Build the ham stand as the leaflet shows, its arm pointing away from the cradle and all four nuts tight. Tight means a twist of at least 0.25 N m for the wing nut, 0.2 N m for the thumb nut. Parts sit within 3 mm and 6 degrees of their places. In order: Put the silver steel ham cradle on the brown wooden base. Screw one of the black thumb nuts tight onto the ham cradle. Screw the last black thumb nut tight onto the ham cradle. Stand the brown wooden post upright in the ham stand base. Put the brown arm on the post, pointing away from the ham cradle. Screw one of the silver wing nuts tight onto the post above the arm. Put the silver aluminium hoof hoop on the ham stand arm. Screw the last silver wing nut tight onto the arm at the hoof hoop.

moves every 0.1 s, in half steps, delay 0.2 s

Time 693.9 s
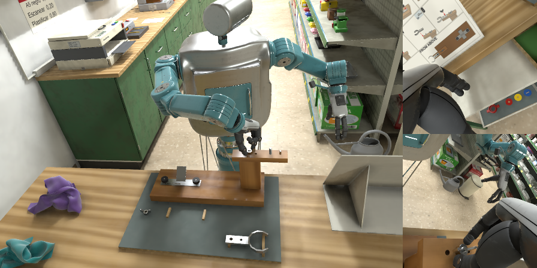C535 R519653437504600495577500564009t515529624i515563625m506544574e457620473 L608684495499599513495487599096t515512623i521394624m504394625e629666574

R501502498505534504500t500505499i500495498m500500499
R501502496512574507500t500502501i500501500m501500500e432502497
R498500496511598506500t500501500
R498498499504606501500i500500501
R500500500501606498500t501506498i500494498m500500498
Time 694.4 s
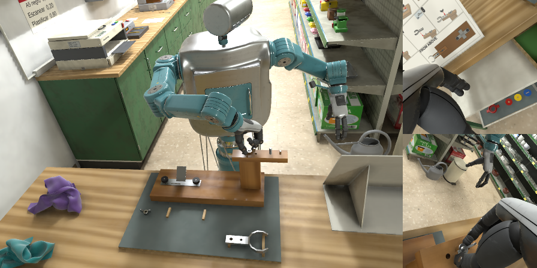C535 R520653436499600499594501534006t515531624i516562625m506544574e451620472 L608684495499599513495487599096t515512623i521394624m504394625e629666574

R500500500500602497500t501505499i500495499m500500497
R500500500500600497500t501503500m500500497
R499498502498598499500t501502500i500498500m500500497
R500500500500600500500t501501500e515448506
R502500501501606498500m499500500
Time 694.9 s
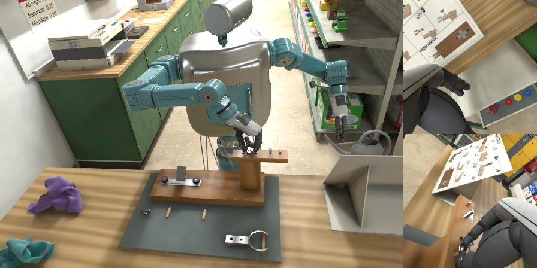C535 R519653436499600501584501445005t514532624i515561625m507544571e433614474 L608684495499599513495487599096t515512623i521394624m504394625e629666574

R502500501498608499500m500500501
R500500500498608499500m500500502e579464502
R500500500500610500500
R500500500500610500500
R500500500500610500500t501501500i500499500m500500501
